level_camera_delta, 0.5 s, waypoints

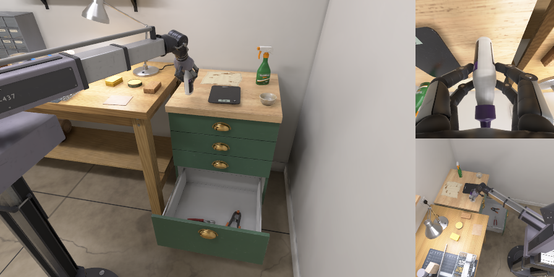R -102 466 1188, 11 86 49, -97 0 23, 33, tips 19 -25 146, 18 24 146, -18 23 146, -18 -24 146. Camera 1273, 0 58 81, 100 0 0

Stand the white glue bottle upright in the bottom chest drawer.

R517509332499556500485t500510497i500484495m500485495r500515495
